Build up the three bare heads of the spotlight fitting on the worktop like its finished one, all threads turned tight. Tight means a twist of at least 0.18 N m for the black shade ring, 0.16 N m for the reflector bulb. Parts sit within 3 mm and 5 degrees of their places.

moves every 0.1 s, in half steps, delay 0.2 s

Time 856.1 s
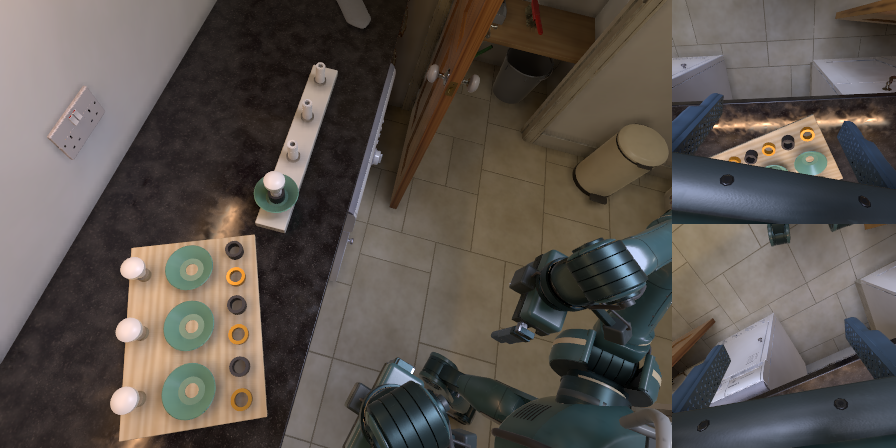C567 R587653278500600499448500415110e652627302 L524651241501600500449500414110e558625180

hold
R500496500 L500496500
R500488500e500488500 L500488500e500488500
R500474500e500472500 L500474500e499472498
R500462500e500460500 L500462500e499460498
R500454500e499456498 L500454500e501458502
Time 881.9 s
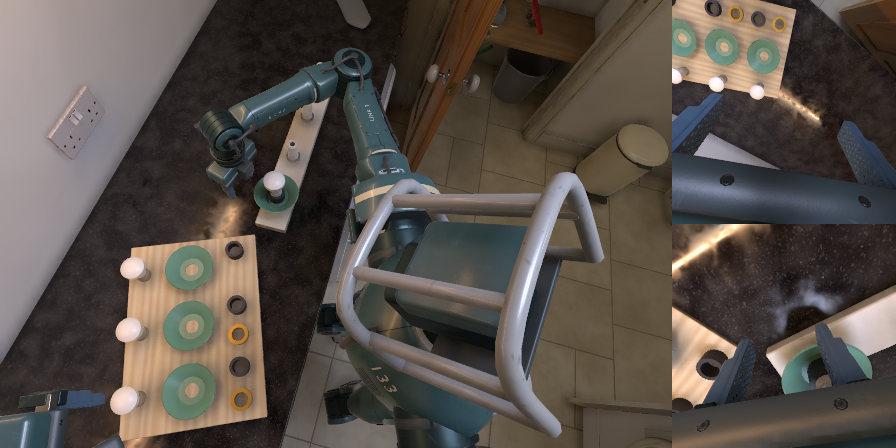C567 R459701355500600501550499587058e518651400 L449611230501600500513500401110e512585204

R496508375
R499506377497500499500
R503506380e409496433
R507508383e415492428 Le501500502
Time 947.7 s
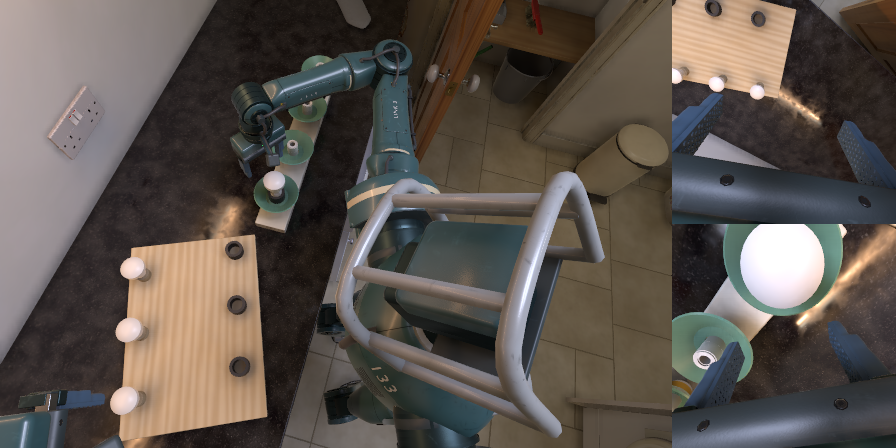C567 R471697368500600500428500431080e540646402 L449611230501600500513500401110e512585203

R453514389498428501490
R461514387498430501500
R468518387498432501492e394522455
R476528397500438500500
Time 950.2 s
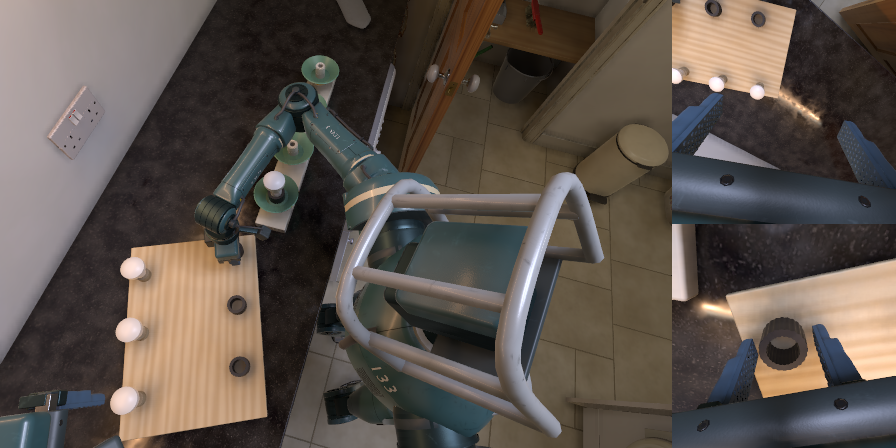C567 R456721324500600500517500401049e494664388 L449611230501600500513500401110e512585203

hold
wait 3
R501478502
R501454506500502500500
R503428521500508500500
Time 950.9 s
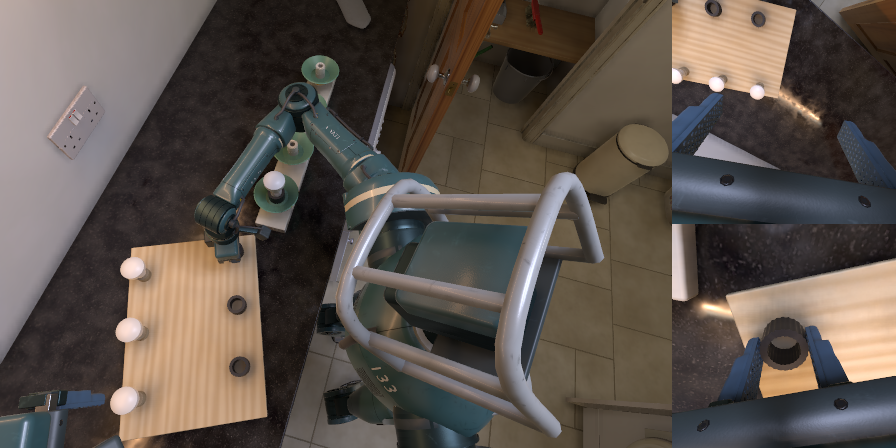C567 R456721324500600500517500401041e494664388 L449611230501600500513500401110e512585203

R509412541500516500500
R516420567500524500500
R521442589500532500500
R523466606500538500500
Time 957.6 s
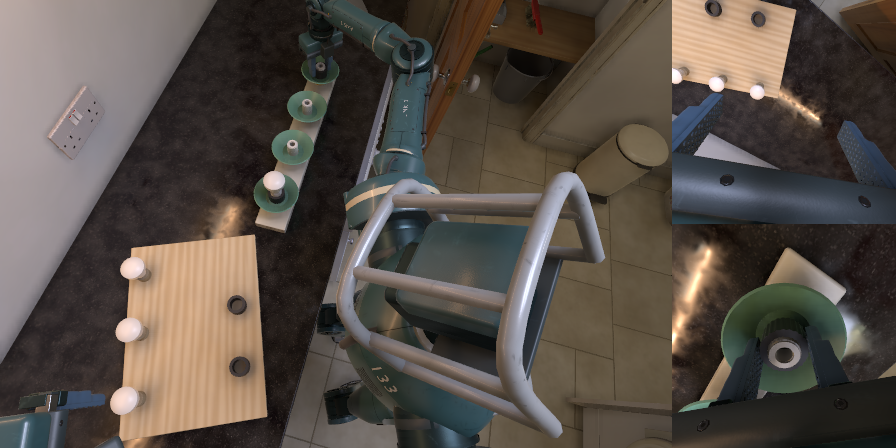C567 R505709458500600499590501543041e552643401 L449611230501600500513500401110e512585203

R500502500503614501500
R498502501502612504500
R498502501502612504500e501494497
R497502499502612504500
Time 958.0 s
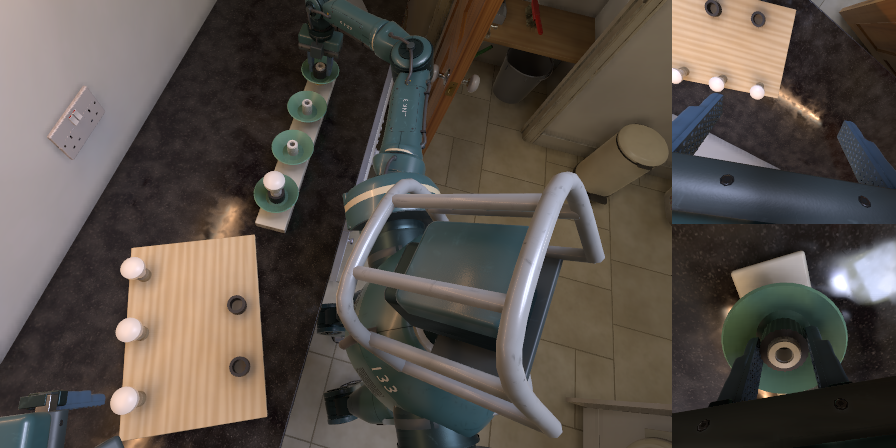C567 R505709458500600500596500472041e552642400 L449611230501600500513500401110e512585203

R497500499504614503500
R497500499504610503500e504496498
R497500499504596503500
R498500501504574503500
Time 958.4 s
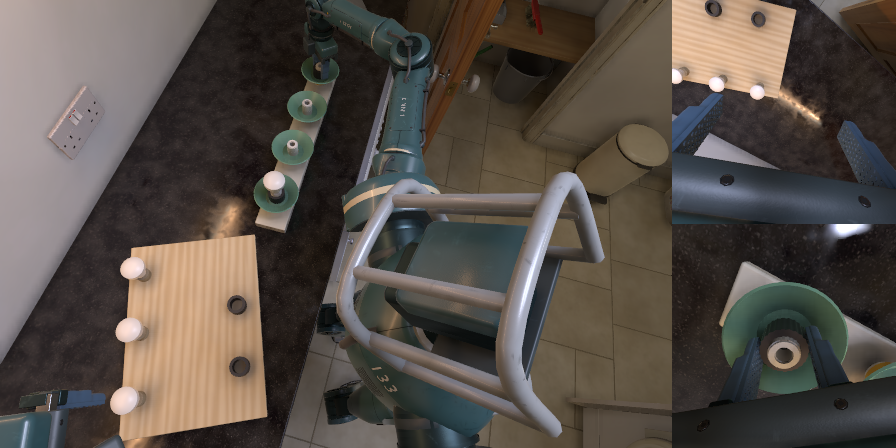C567 R505709458501600499535499406041e551640400 L449611230501600500513500401110e512585203

R498500501504540503500
R498500501504514503510
R498500501503502501509
hold
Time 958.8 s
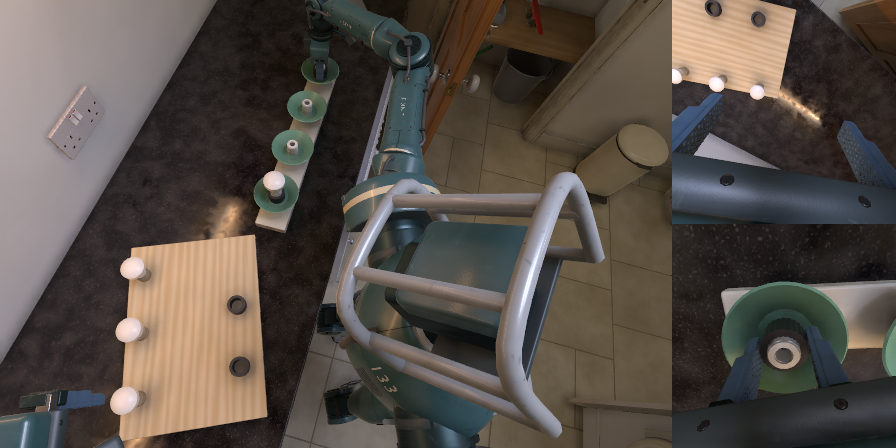C567 R505709458501600499492499400041e551640400 L449611230501600500513500401110e512585203

hold
R501500502500492500500
R500500500500456500500
R500500500499414498500
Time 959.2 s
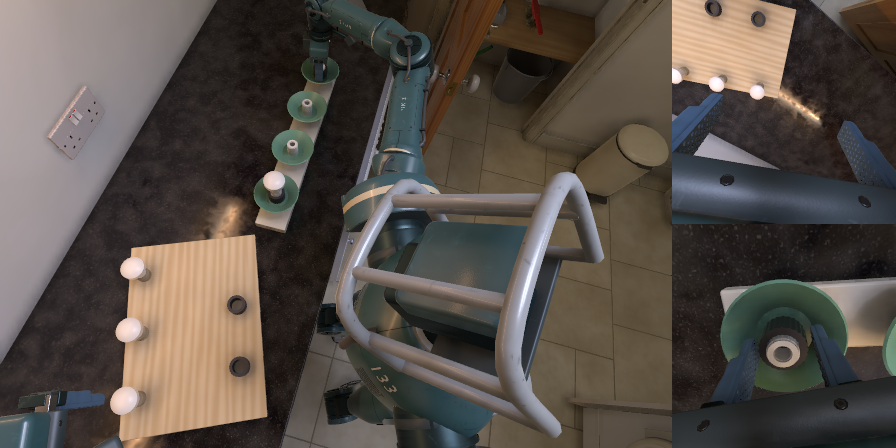C567 R505709458500600500492500400050e551640400 L449611230501600500513500401110e512585203

R502500499499394498500e505510502
R500500500499390498500
R500500500499390498500
R500500500498388496500
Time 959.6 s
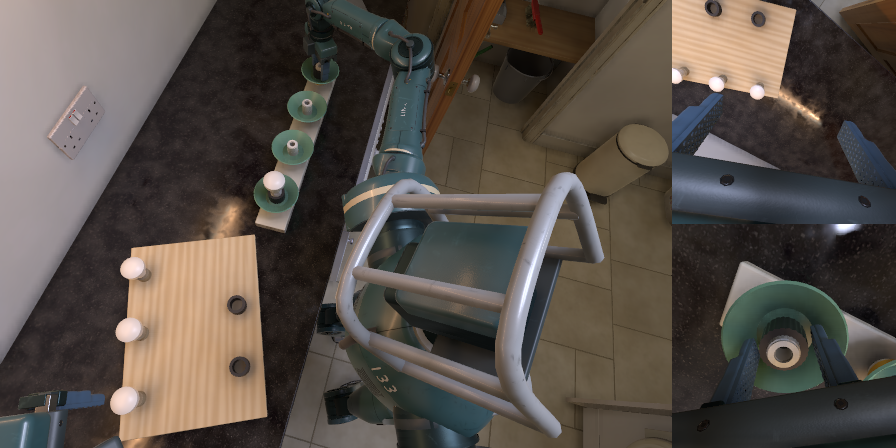C567 R505709457500600500550500414050e552640400 L449611230501600500513500401110e512585203

R500500500498390496500e501512502
R500500500499388498500
R500500500499390498500
R501500502498390496500
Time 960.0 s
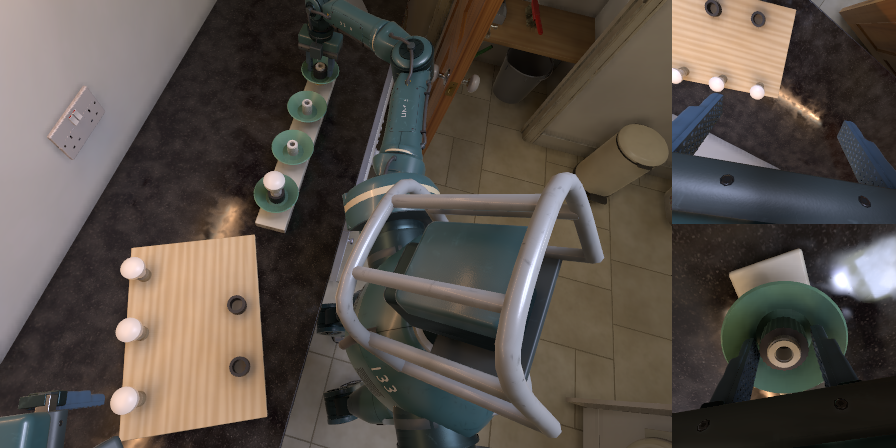C567 R505709457500600500597500478050e552642400 L449611230501600500513500401110e512585203

R498500501498390496500e500508500
R500500500499390498500
R502500499497388499500
R502498499498388496500
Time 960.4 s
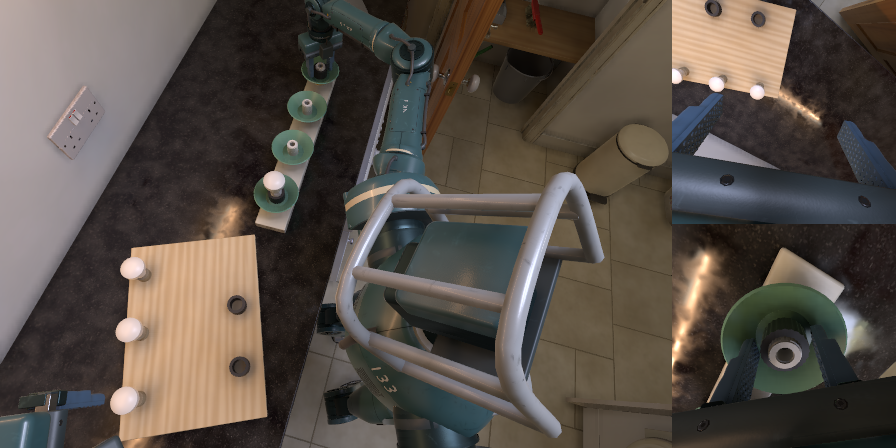C567 R504709458500600500584500555050e552643401 L449611230501600500513500401110e512585203

R500500500498390496500e500506500
R498500501499390498500
R498500501497390499500
R500498500499390498500e503506501
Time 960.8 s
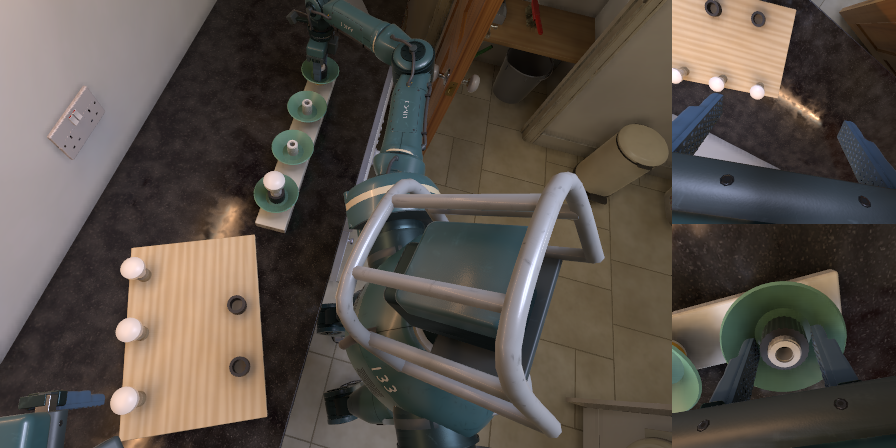C567 R505709457500600500517500599050e553644401 L449611230501600500513500401110e512585203

R500500500499390498500
R500500500498388496500
R500500500498388496500e500506500
R500500500498392496500
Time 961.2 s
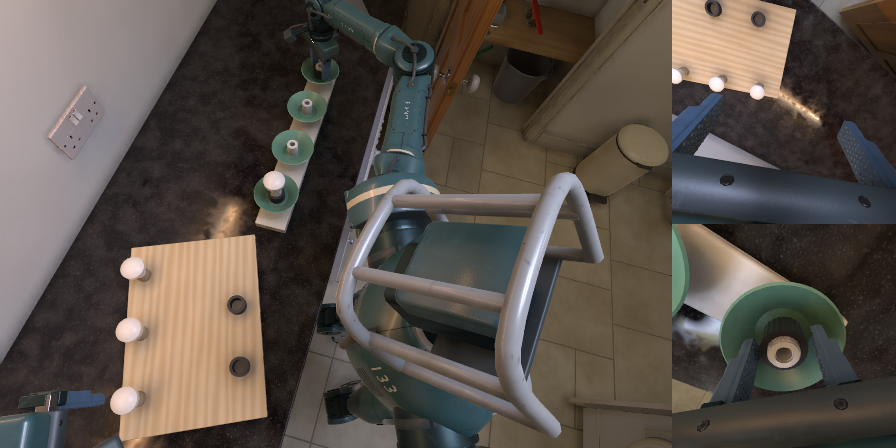C567 R505709458500600500449499586050e553645400 L449611230501600500513500401110e512585203

R500500500499408498500
R500500500499428498487
R500500500499460498500
hold
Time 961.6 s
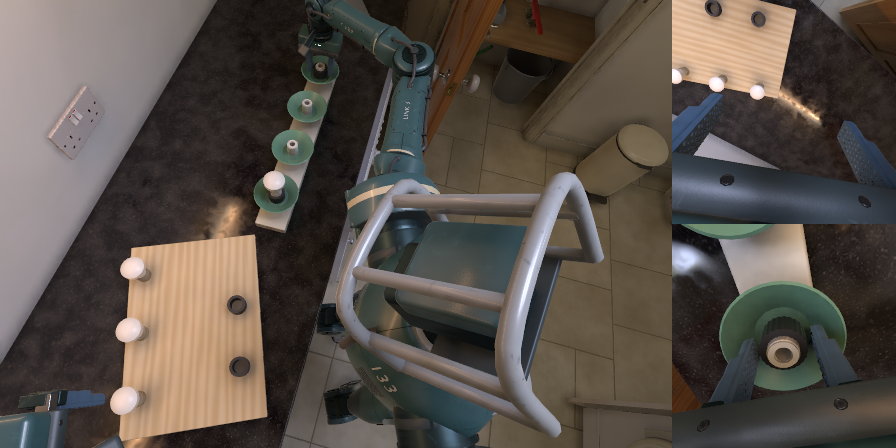C567 R505709458500600500402500521050e553645401 L449611230501600500513500401110e512585204

hold
R500500500500508500500
R500500500501544502495e501506502
R500500500501586502500
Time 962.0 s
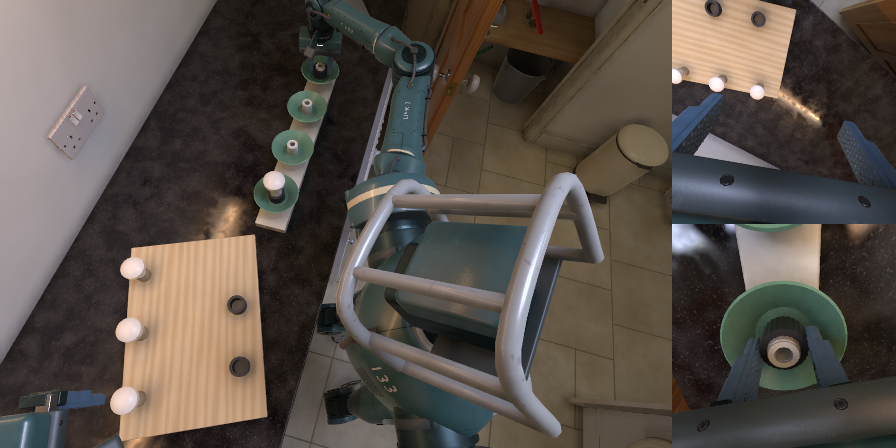C567 R505709458500600500400500509041e553645401 L449611230501600500513500401110e512585204

R500500500502608504500
R498500501502610504500
R498500501502612504500e500500500
R498500501504610503500
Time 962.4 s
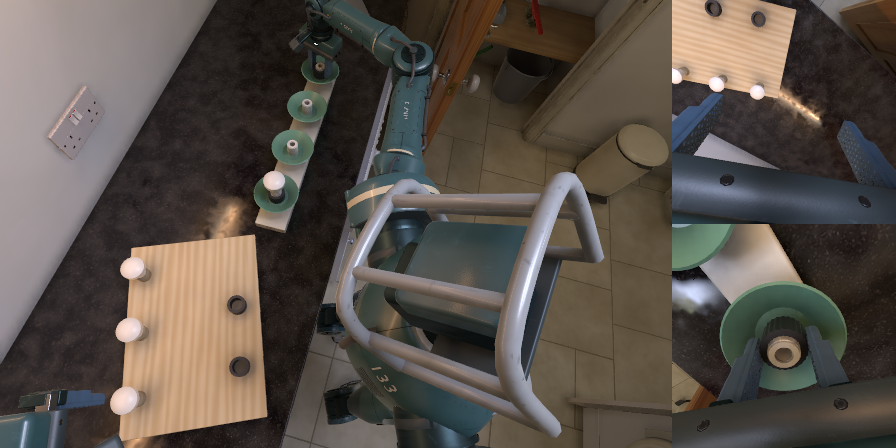C567 R505709457501600500424501565041e553645401 L449611230501600500513500401110e512585203

R498500501505610504500
R498500501505610504500
R498500501504612503500e504498498
R500500500504612503500
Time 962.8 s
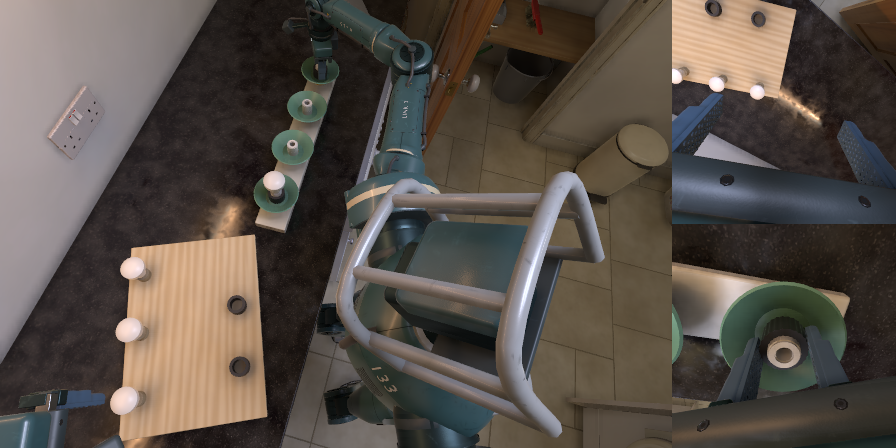C567 R505709457500600499495501600041e552645401 L449611230501600500513500401110e512585203

R500500500505610502500
R500500500505610502500
R498500501503610501500e498500501
R498500501503610501500
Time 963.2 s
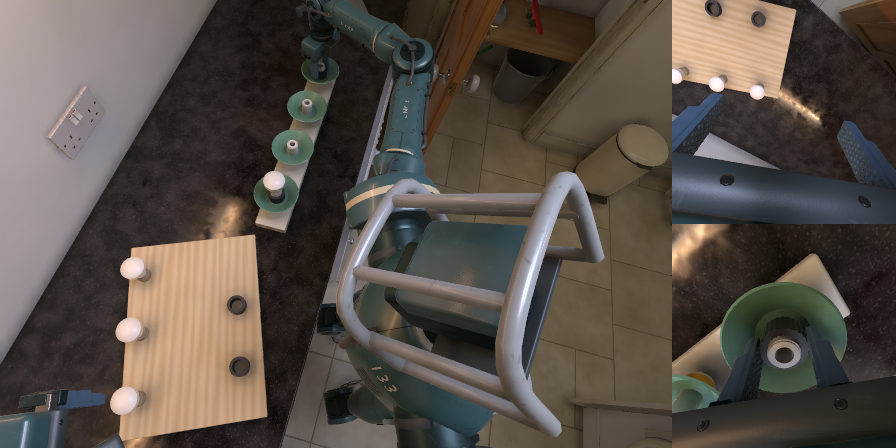C567 R505709458499600499569501572041e552644401 L449611230501600500513500401110e512585203

R498500501503612501500
R498500501503612501500
R498500501501610502500e499498498
R498500501502610504500
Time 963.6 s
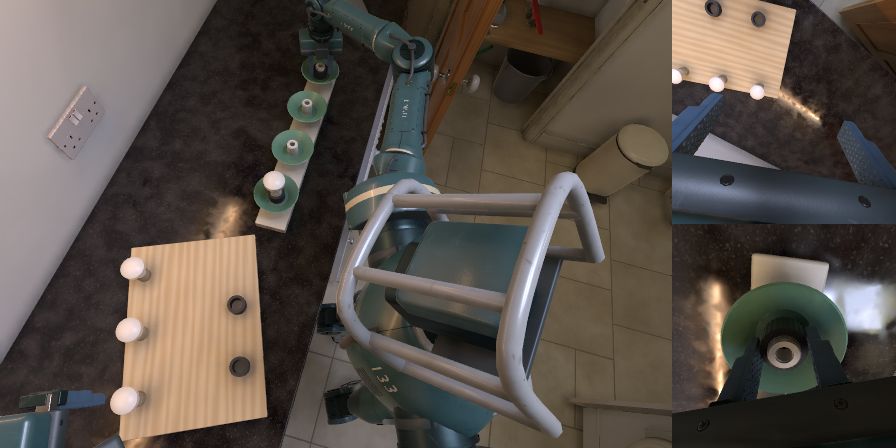C567 R505709458500600500600500499041e552643400 L449611230501600500513500401110e512585203

R498500501504610503500
R498500501504610503500
R497500499502610504500e502498499
R497500499502608504500
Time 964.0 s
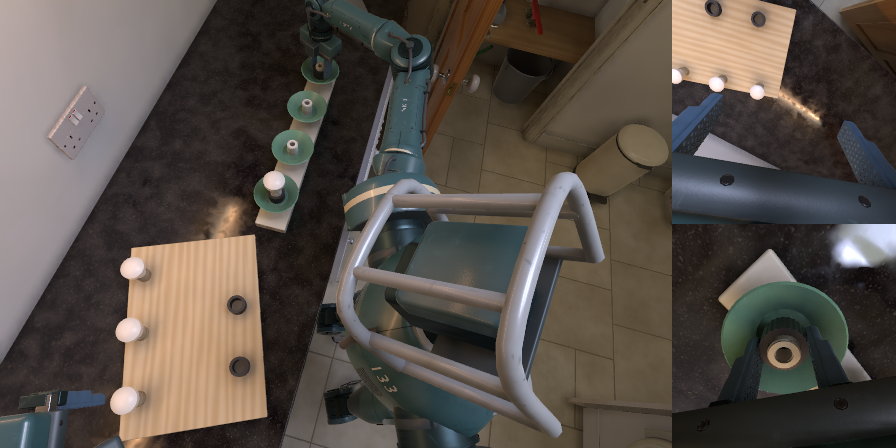C567 R505709458501600500568499427041e551641400 L449611230501600500513500401110e512585203

R497500499504592503500
R498500501504572503500
R498500501504540503500
hold
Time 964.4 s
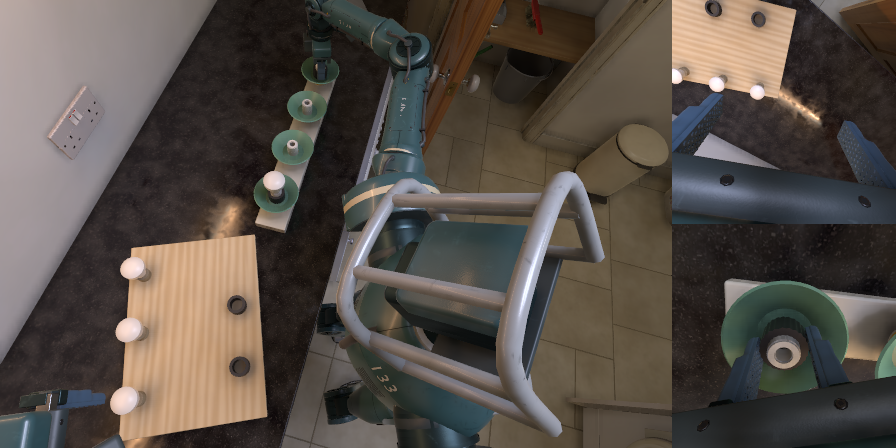C567 R505709458501600499503499400041e551640400 L449611230501600500513500401110e512585203

R498500501503502501500
hold
R498500501503500501510
R498500501503500501509
hold
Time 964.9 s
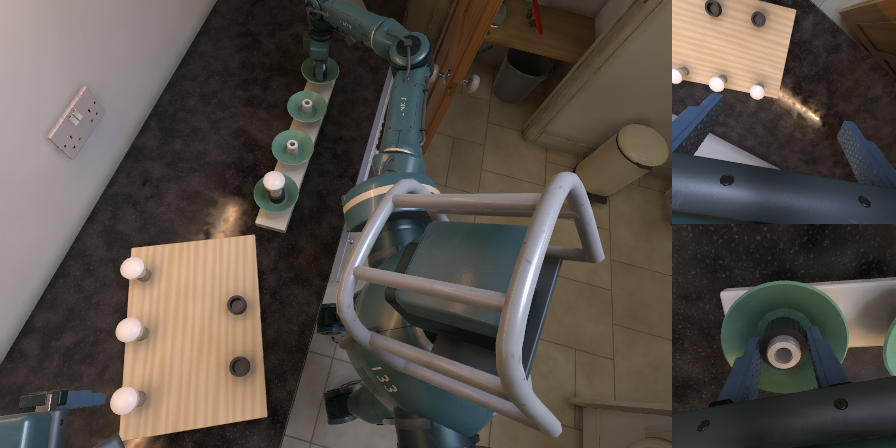C567 R505709458500600499491499400041e551640400 L449611230501600500513500401110e512585203

hold
R502500499500490500500
R502500499499452498500
R500500500499410498500e503508501
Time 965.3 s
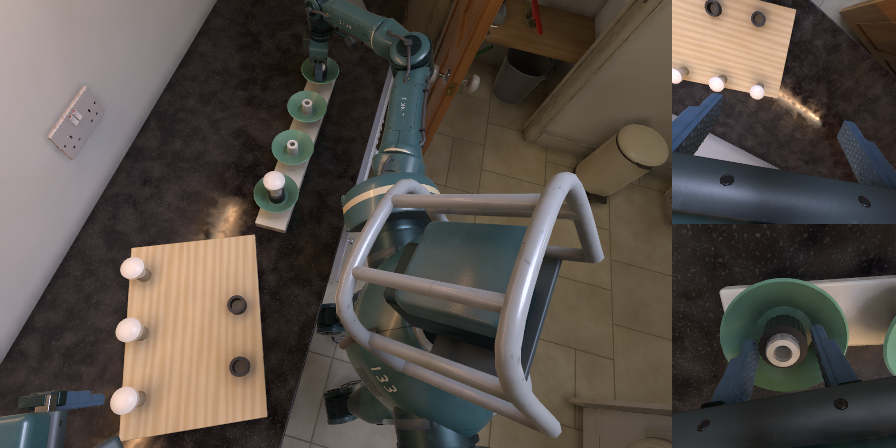C567 R504709458500600500491500400050e551640400 L449611230501600500513500401110e512585203

R500500500499390498500
R500500500499386498500
R501500502498384496500e504508498
R500500500498384496500
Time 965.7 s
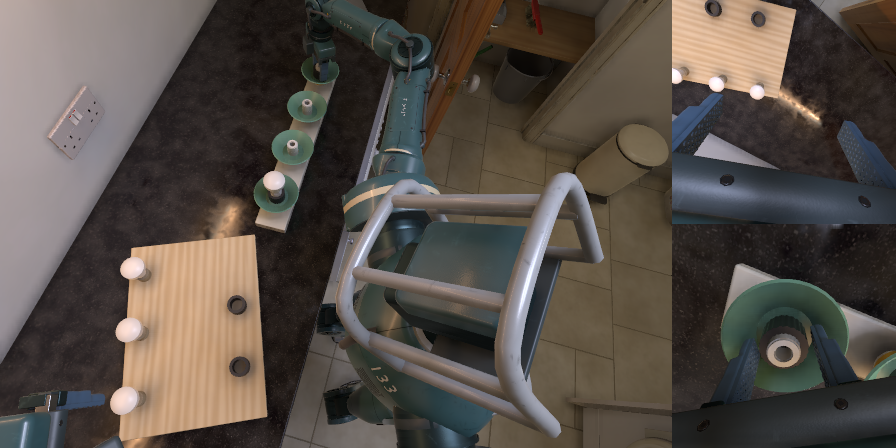C567 R505709457500600500534500406050e552641400 L449611230501600500513500401110e512585204

R500500500499384498500
R500500500499384498500e506508499
R500500500499384498500
R500500500498384496500
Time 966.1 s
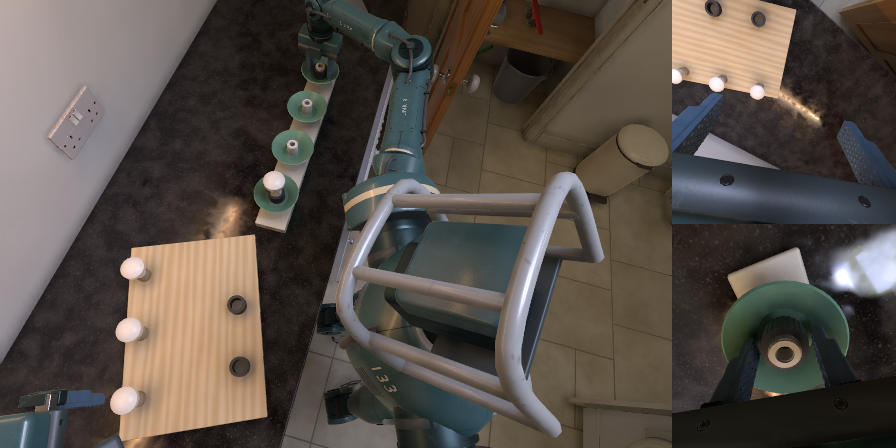C567 R505709457500600500597500474050e552642400 L449611230501600500513500401110e512585203

R500500500498382496500
R500500500499382498500e504508500
R500500500499386498500
R503500501498384496500
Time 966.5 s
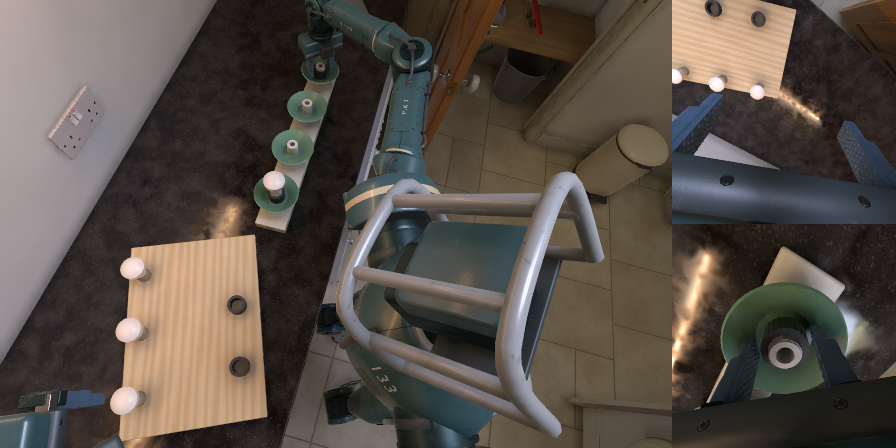C567 R505709458500600500583500556050e552643400 L449611230501600500513500401110e512585203

R500500500498382496500e499508503
R500500500499386498500
R500500500497402499500
R503500501499424498487
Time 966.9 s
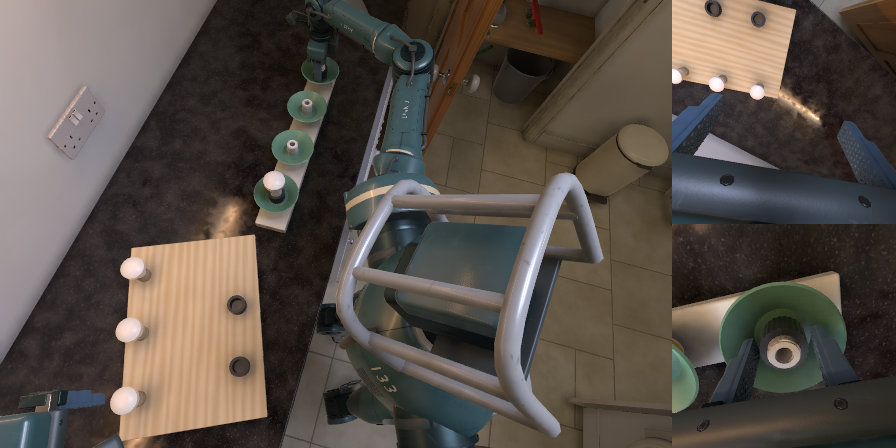C567 R505709458500600500524500597050e553644401 L449611230501600500513500401110e512585204

R498500501499458498500
R500500500500484500500
hold
R500500500500508500500
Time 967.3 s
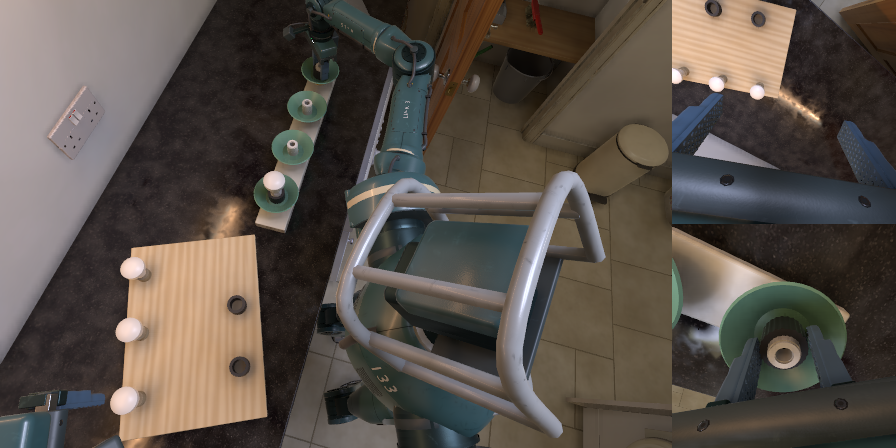C567 R505709458500600500460500592044e553645401 L449611230501600500513500401110e513584203

R498500501501550502495e500504500
R498500501501592502500
R498500501504614503500
R498500501504616503500
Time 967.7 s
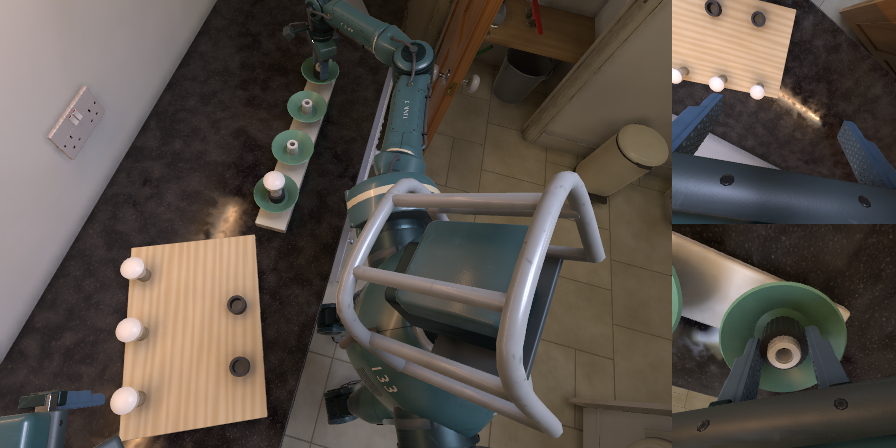C567 R505709458500600500471500596041e553645401 L449611230501600500513500401110e513585203

R498500501504616503500e504498498
R498500501504618503500
R498500501504618503500
R498500501504618503500
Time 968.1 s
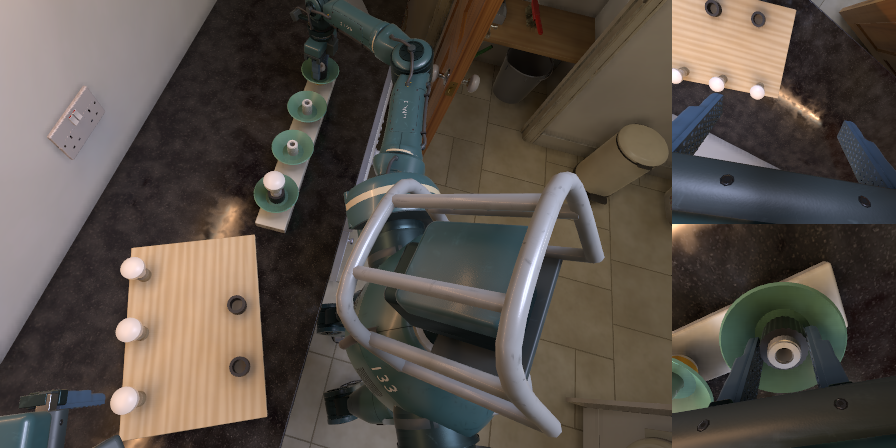C567 R505709457500600499552501585041e552644401 L449611230501600500513500401110e512585203

R498500501503618501500e501496497
R498500501503616501500
R498500501503616501500
R498500501504618503500e500496500
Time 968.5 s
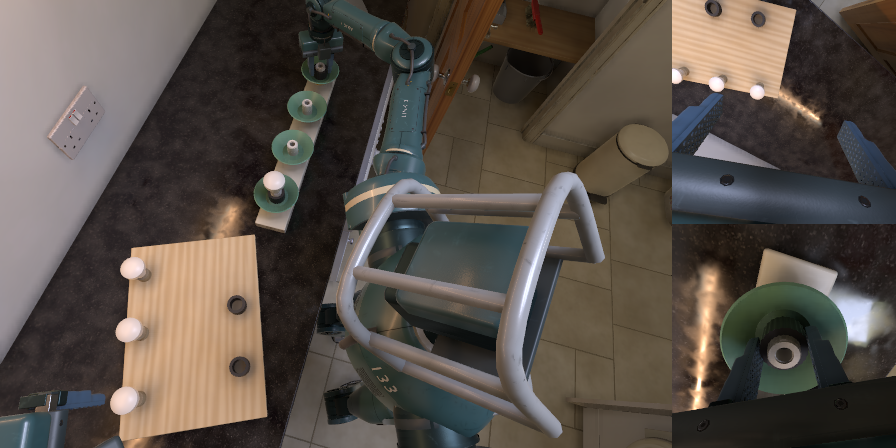C567 R505709457500600499599500516041e552643400 L449611230501600500513500401110e512585203

R498500501504618503500
R498500501502616504500
R498500501502600504500
R498500501504578503500
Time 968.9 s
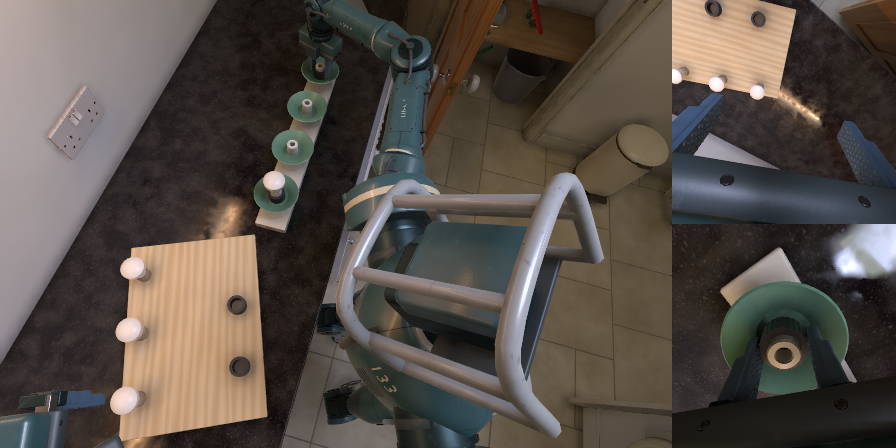C567 R505709458501600500577499436041e551642400 L449611230501600500513500401110e512585204

R498500501504544503500
hold
hold
hold
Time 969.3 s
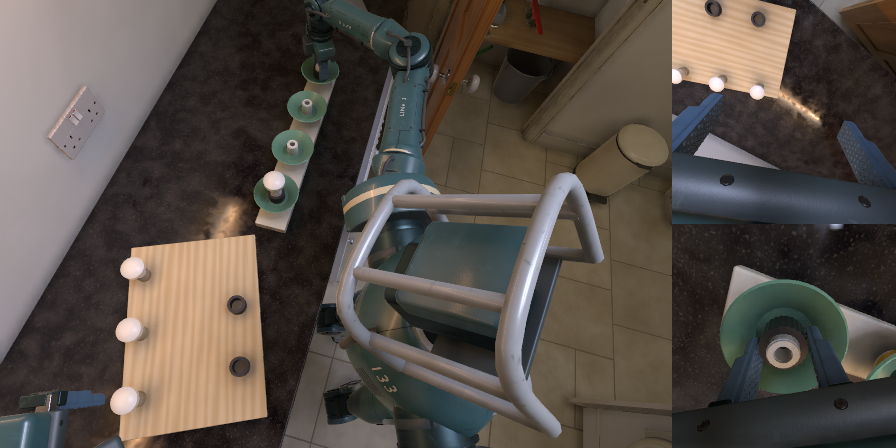C567 R505709457501600500533499406041e551640400 L449611230501600500513500401110e512585204

R501500502501512502500e506504499
R501500502501520502500
hold
R500500500
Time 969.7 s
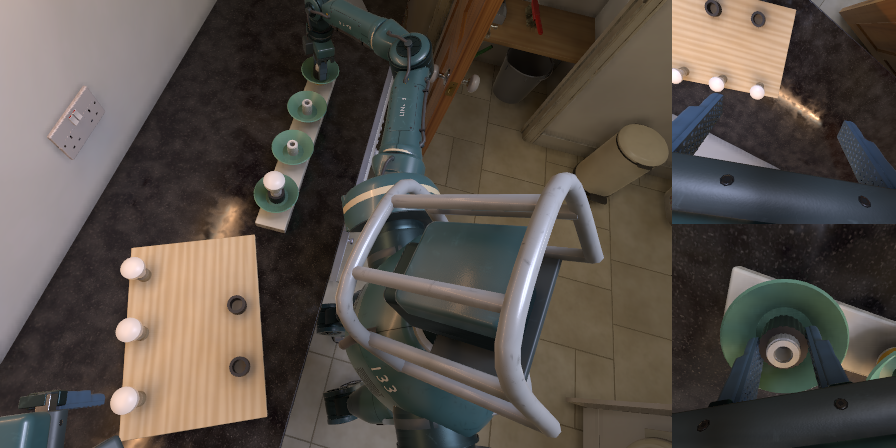C567 R505709457500600500528500404041e551640400 L449611230501600500513500401110e512585204

hold
hold
R500500500502512499500
R500500500502518499500
R500500500501514502500
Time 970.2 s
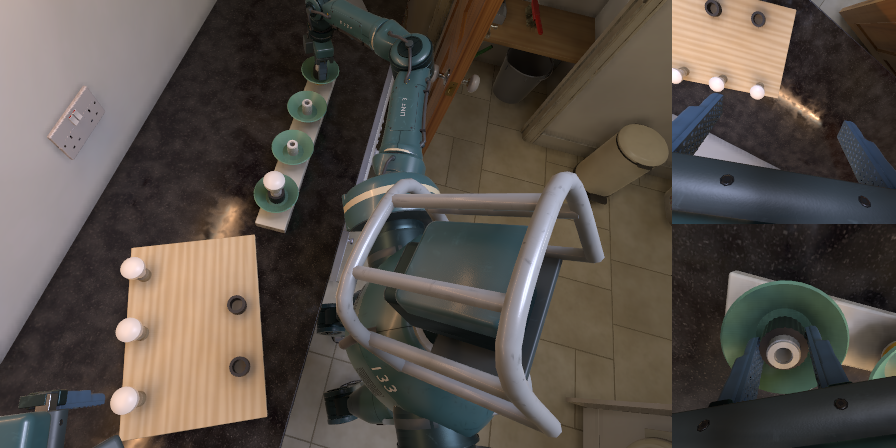C567 R505709458500600500522500403041e551640400 L449611230501600500513500401110e512585203

hold
R500500500
hold
R500500500502504499500
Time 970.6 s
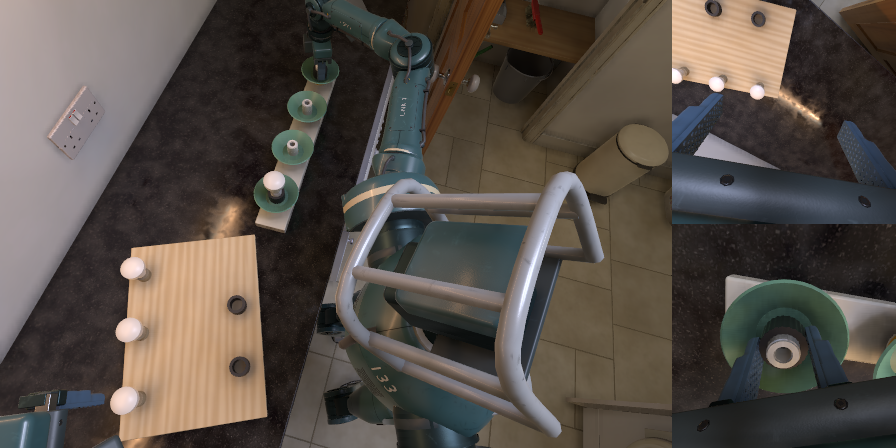C567 R505709458500600500514500401040e551640400 L449611230501600500513500401110e512585203

R500500500502520499500
R500500500501538502500
R500500500501542502500
R503500501501536502500
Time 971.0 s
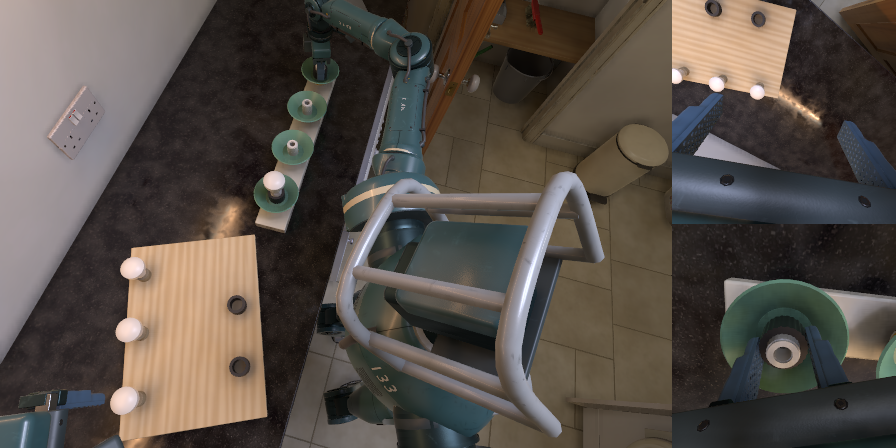C567 R505709457500600500509500400040e551640400 L449611230501600500513500401110e512585203

R502500499500524500500
hold
hold
R502500499502504499513
